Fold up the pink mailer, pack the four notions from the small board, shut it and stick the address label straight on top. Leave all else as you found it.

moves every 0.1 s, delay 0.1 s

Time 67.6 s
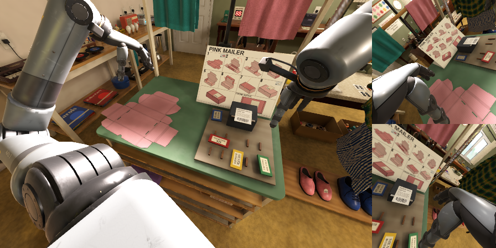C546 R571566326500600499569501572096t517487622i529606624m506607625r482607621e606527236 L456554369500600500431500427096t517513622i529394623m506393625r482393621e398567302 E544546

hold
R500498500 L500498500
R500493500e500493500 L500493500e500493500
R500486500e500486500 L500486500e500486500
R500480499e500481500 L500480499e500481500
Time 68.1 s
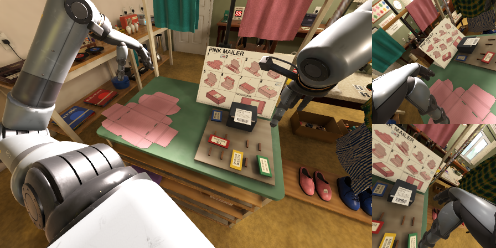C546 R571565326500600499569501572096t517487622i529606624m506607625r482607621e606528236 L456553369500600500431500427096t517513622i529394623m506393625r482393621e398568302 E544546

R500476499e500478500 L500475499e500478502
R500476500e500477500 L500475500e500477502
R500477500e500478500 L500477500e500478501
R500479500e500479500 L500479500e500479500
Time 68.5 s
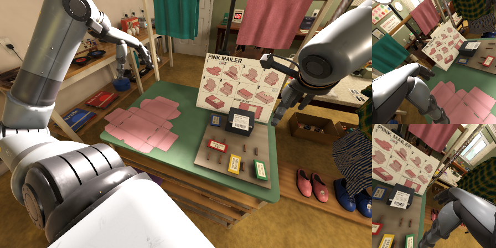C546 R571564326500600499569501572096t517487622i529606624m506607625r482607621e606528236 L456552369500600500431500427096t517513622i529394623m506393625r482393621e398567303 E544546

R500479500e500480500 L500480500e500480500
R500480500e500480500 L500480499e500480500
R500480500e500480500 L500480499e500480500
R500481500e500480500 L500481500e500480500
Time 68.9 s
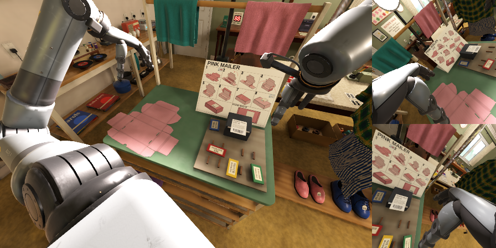C546 R571564326500600499569501572096t517487622i529606624m506607625r482607621e606527236 L456552369500600500431500427096t517513622i529394623m506393625r482393621e398567303 E544546

R500480499e500480500 L500481500e500480500
R500480499e500481500 L500480500e500480500
R500481500e500481500 L500481500e500481500
R500482500e500481500 L500482500e500482500
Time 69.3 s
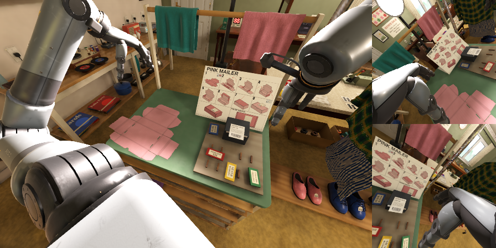C546 R571564326500600499569501572096t517487622i529606624m506607625r482607621e606527236 L456552369500600500431500427096t517513622i529394623m506393625r482393621e398567303 E544546

R500485500e501483500 L500485500e500484498
R500491500e501487500 L500491500e499488496
hold
hold
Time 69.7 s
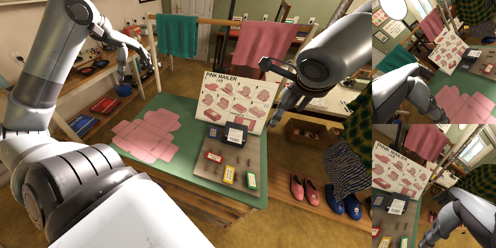C546 R571566326500600499569501572096t517487622i529606623m506607625r482607621e606527236 L456554369500600500431500427096t517513622i529394623m506393625r482393621e398568302 E544546

L501499500
hold
hold
hold
R498502500500500502500
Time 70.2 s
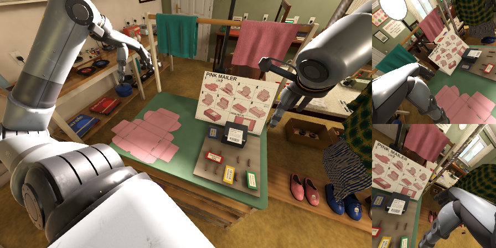C546 R571566326500600499569501572096t517487622i529606623m506607625r482607621e606527236 L456554369500600500431500427096t517513622i529394623m506393625r482393621e398567302 E544546

R493507501501500506500
R487512502501501511500e502507500
R481516503501502516500e503509499
R475519503502503521500e504514499
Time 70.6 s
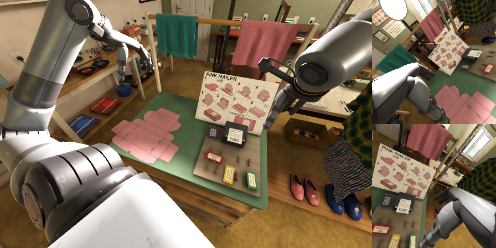C546 R566570327489599500570508571096t517487622i529606623m506607625r482607621e606529236 L456554369500600500431500427096t517513622i529394623m506393625r482393621e398567302 E544546

R469520503502505526500e505518498
R464520503501507532500e504520499
R461517504500510537500e505524497
R459512505499514541500e505526496 L500499500
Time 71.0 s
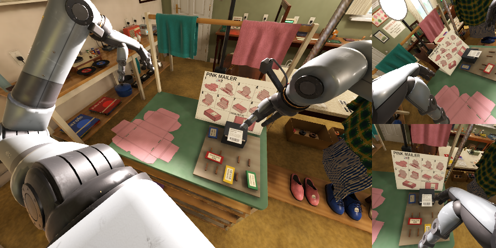C546 R551578329449586505567535566096t517487622i529606623m506607625r482607621e608536236 L456554369500600500431500427096t517513622i529394623m506393625r482393621e398567302 E544546

R460505506497518546500e506530494
R464497508495522550500e505531492
R472489512492525553500e504534490
R483482515490528556500e503536488
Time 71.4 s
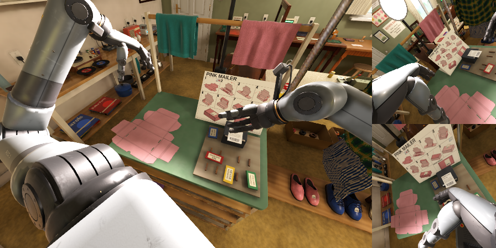C546 R533577333410536524543578546096t517487622i529606623m506607625r482607621e610548234 L456553369500600500431500427096t517513622i529394623m506393625r482393621e398567302 E544546

R496477518488531559500e503535484
R511475519485533560500e501535483
R525475518484533561500e500536480
R538477514484533562500e500532478
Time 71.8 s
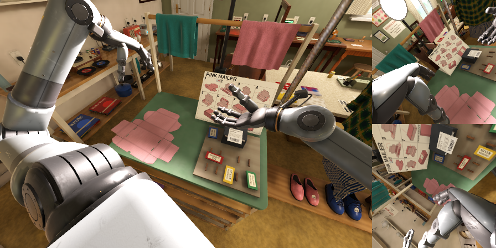C546 R534565342430470565479595522096t517487622i529606623m506607625r482607621e611562228 L456554369500600500431500427096t517513622i529394623m506393625r482393621e398567302 E544546

R550481508484532563500
R558486501485531563500
R562494493486529563500
R563502486488529563500e495526472
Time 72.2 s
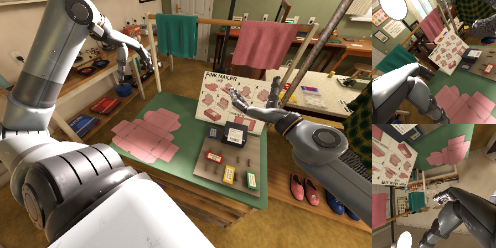C546 R558557346507458591418549529096t517487622i529606623m506607625r482607621e611575218 L456553369500600500431500427096t517513622i529394623m506393625r482393621e398567302 E544546

R562511478490529561500e494524471
R558518472492528559500e493522471
R554526467493528558500e493520471
R548533463495528555500e492518472
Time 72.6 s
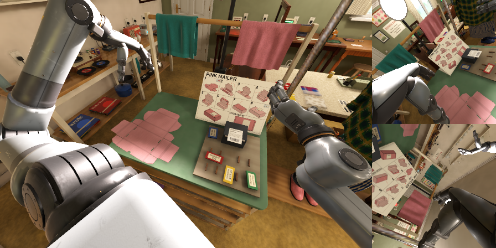C546 R586565336563507578425479562096t517487622i529606623m506607625r482607621e609584206 L456554369500600500431500427096t517513622i529394623m506393625r482393621e398567302 E544546

R542537460495529552500e491516474
R537540458495530549500e490514476
R532542457495530546500e490513478
R528544457494530544500e489513480
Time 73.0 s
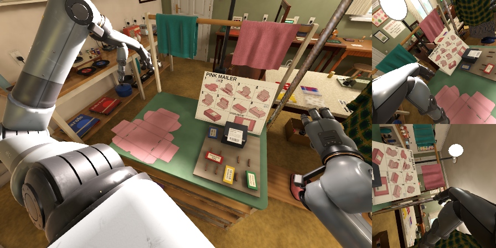C546 R603584318562563547488449585096t517487622i529606623m506607625r482607621e605591194 L456554369500600500431500427096t517513622i529394623m506393625r482393621e398567302 E544546

R524544459494529542500e489512483
R519541464493527537500e490510487
R514536470493523531500e491509492
R510529476494518525500e492507494
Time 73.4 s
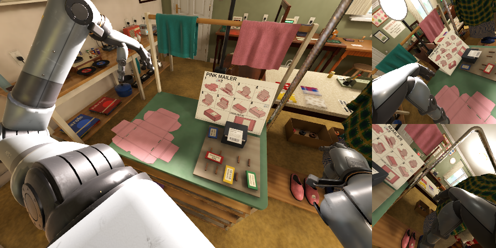C546 R611604300528594520549468581096t517487622i529606623m506607625r482607621e600596186 L456553369500600500431500427096t517513622i529394623m506393625r482393621e398567302 E544546

R506523481495514520500e494506496
R504518485496512516500e495505498
R503514488496509512500e496504498
R502509492497506509500e498502499
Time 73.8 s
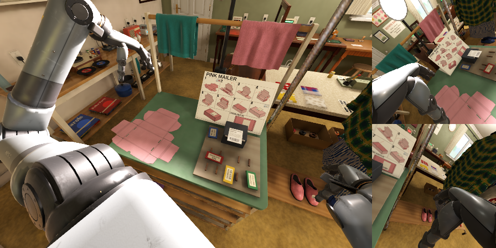C546 R613613292503599511571491570096t517487622i529606623m506607625r482607621e597599184 L456554369500600500431500427096t517513622i529394623m506393625r482393621e398567302 E544546

R500505496499503505500
R500502498
hold
hold
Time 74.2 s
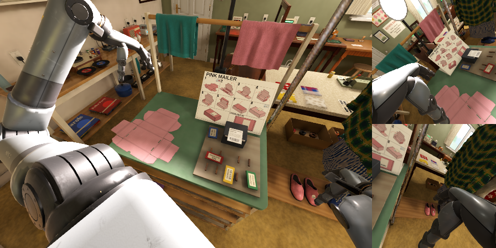C546 R613615290497600509574496567096t517487622i529606623m506607625r482607621e596600183 L456554369500600500431500427096t517513622i529394623m506393625r482393621e398567302 E544546

hold
Le504505505
Le507511508
Le509511510
L509500497499505500500e512511514
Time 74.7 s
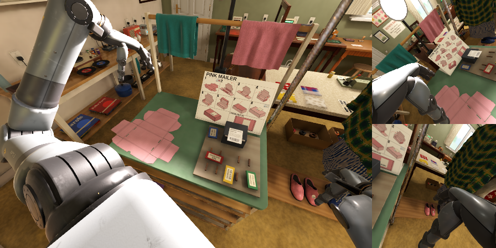C546 R613615290497600509574496567096t517487622i529606623m506607625r482607621e596600183 L456553369500600500431500427096t517513622i529394623m506393625r482393621e399569304 E544546

L531499488498516501500e513502520
L550503482497521501500
L557513479497516501500
R501500500 L556522479498510500500
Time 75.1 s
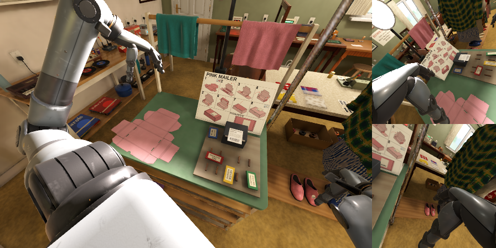C546 R613615290497600509574496567096t517487622i529606623m506607625r482607621e596600183 L468554365499600498419498442096t517513622i529394623m506393625r482393621e404571310 E544546

L554528479499507499500
L553530479499507499500
L553530479499507499500e503486509
L554530480498507499500
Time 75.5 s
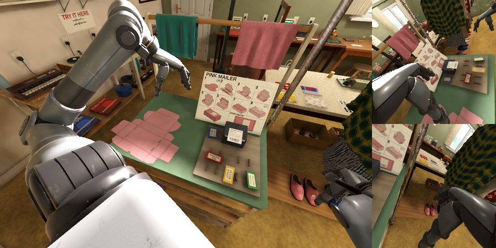C546 R613615290497600509574496567096t517487622i529606623m506607625r482607621e596600183 L491565356497600496412496453096t517513622i529394623m506393625r482393621e406568314 E544546

L554531479498506499500
L554530479499506499500
L554530479499507499500e517451522
L548527481499506499500e522434518
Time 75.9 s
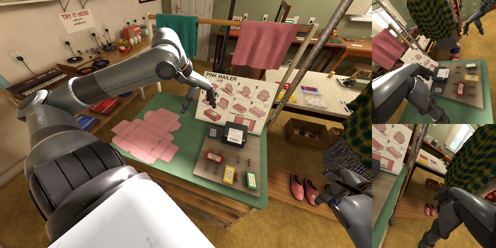C546 R613615290497600509574496567096t517487622i529606623m506607625r482607621e596600183 L514578347496600494408494462096t517513622i529394623m506393625r482393621e410556322 E544546

L533520489e520448511
L521513494500502498500e514514515
L519510493499503498500e515551521
Re500500500 L519511492499503499500e520544518
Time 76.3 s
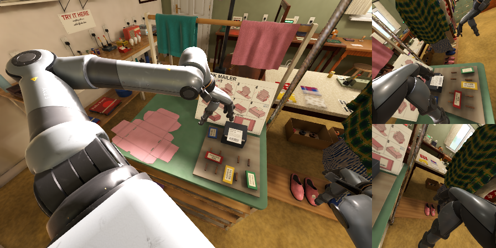C546 R613615290497600509574496567096t517487622i529606623m506607625r482607621e596600184 L529587342495600494405493468096t517513622i529394623m506393625r482393621e417541329 E544546

L519511494500502499500e518529513
L524512491500503499500e523526513
L537519485500505500500e539532518
L548526481499506500500e552540518
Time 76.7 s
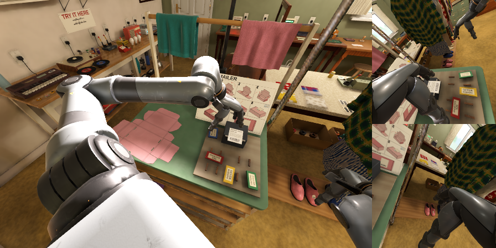C546 R613615290497600509574496567096t517487622i529606623m506607625r482607621e596600183 L539591338496600493404494472096t517513622i529394623m506393625r482393621e427557336 E544546

L553530480499507500500e556539513
L554531480499507500500e556531508
L554530480499507499500e555527502
L551528480500506499500
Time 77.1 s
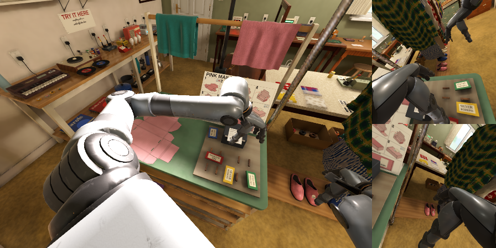C546 R613616290497600509574496567096t517487622i529606623m506607625r482607621e596600183 L560604329494599491402492482096t517513622i529394623m506393625r482393621e451572342 E544546

L545525483500506499500
L535520487500505499500
L518511494
hold
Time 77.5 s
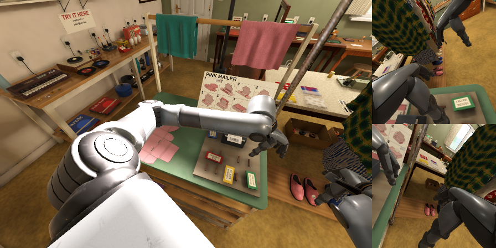C546 R613615290497600509574496567096t517487622i529606623m506607625r482607621e596600183 L580615322493599491401492491096t517513622i529394623m506393625r482393621e471580340 E544546

hold
L499499501
E496500
L501500500 E478498
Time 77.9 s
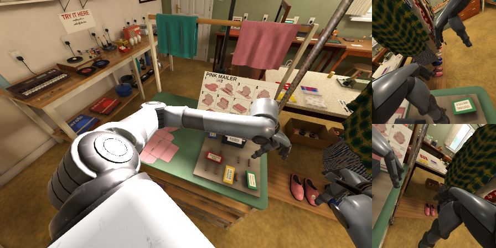C546 R613615290497600509574496567096t517487622i529606623m506607625r482607621e596600183 L581615322494599491401493491096t517513622i529394623m506393625r482393621e472581340 E544546

E447496
E412494
E385492
E371491
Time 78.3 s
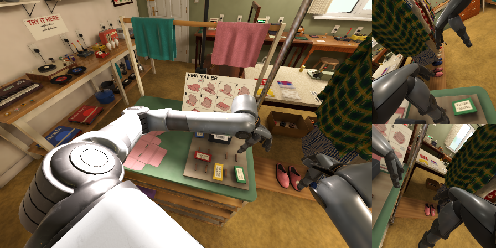C546 R600616309495600508561496579096t517487622i529606623m506607625r482607621e603600201 L563616335495599490404493474096t517513622i529394623m506393625r482393621e453581333 E533546

E374492
E392493
E425495
hold
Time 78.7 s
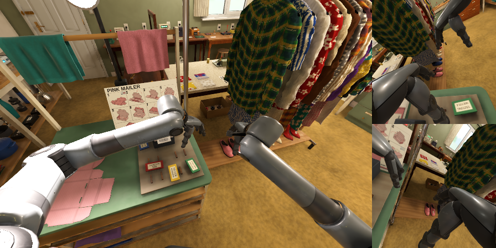C544 R546616349492600505512496599096t517487622i529606623m506607625r482607621e603601258 L501616352501599489431493428096t517513622i529394623m506393625r482393621e407582294 E503544

hold
hold
hold
hold
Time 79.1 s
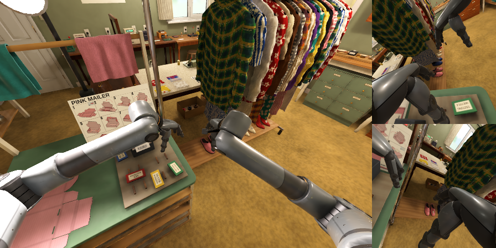C543 R528617354491600504498496600096t517487622i529606623m506607625r482607621e598601272 L484617351502599490442493419096t517513622i529394623m506393625r482393621e399582280 E494543

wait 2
Lt505497501i500498499
Lt534477502i501491496m500492499r500497499
Lt557447490i503475485m500480496r499488495
Lt554420470i504466476m500466486r498476488
Lt518410454i503472477m500469484r497473484
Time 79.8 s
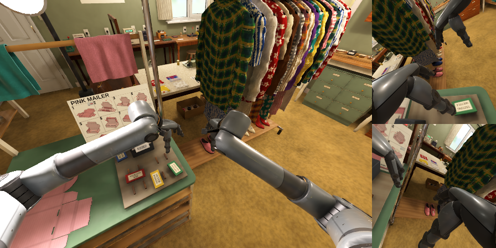C543 R528617354491600504498496600096t517487622i529606623m506607625r482607621e598601272 L484617351502599490442493419091t549493624i530386620m506384624r482389620e399582280 E494543

Lt488432461i502484485m500479486r497476482
Lm500489491
Lt488489496i500500499m500497497
Lt495502505i500504504m500523514r501507506
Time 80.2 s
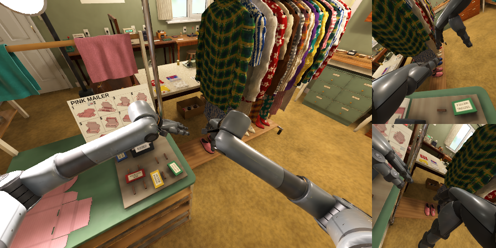C543 R528617354491600504498496600096t517487622i529606623m506607625r482607621e598601272 L484617351502599490442493419030t567402577i533360600m506352607r478359600e399582280 E494543

Lt491510513i498516513m500579514r505548522
Lt482516516i497522515m500604476r509594502
Lt474516513i498517511m500580448r508593456
Lt480510506i499510505m500534450r504557443
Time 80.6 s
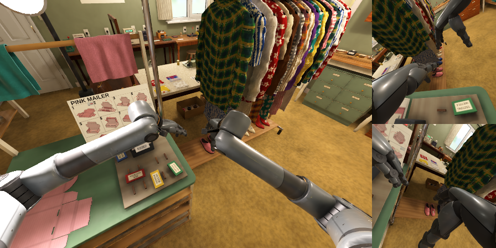C543 R528617354491600504498496600096t517487622i529606623m506607625r482607621e598601272 L484617351502599490442493419000t557411589i531377615m506427620r483407620e399582280 E494543

Lt488509500i500504502
Lt497509497i499505502m500501493
Lt498508495i500501500m500500494r500499494
Rt505503501i500502499 Lt498507497m500499495
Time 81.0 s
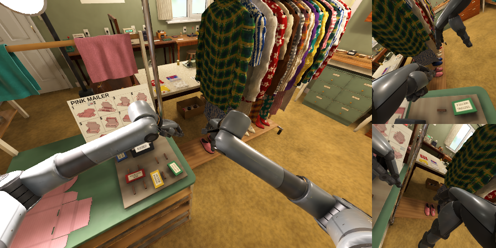C543 R528617354491600504498496600096t517487622i529606623m506607625r482607621e598601272 L484617351502599490442493419000t538415598i530390622m506461570r487463564e399582280 E494543

Rt534523502i501509496m500508499r500503499 Lt498504499
Rt557553490i503525485m500520496r499512495 Lt498502499
Rt554580470i504534476m500534486r498524488 Lt499501499i500497498
Rt518590454i503528477m500531484r497527484
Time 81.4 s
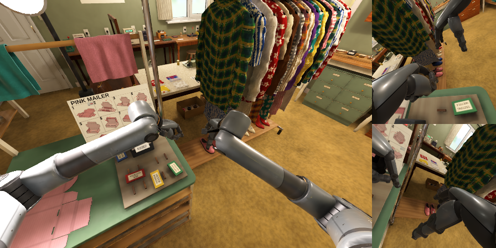C543 R528617354491600504498496600091t550507624i530614620m506616624r482611620e598601272 L484617351502599490442493419000t536423595i529392623m506460565r487462560e399582280 E494543

Rt488568461i502516485m500521486r497524482
Rm500511491
Rt488511496i500500499m500503497
Rt496497506i500496504m500477514r501493506
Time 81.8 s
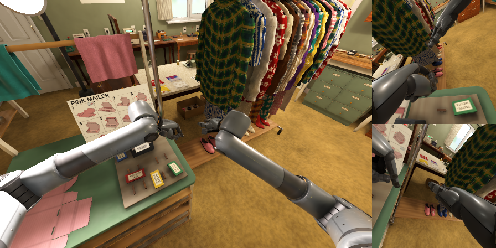C543 R528617355491600504498496600030t567597577i533640600m506648607r478641600e598601272 L484617351502599490442493419000t535423594i529393623m506460565r487462560e399582280 E494543

Rt491490513i498484513m500421514r505452522
Rt483484516i497478515m500396476r509407502
Rt475485511i498483511m500420448r508407456
Rt481487506i499490505m500466450r504443443
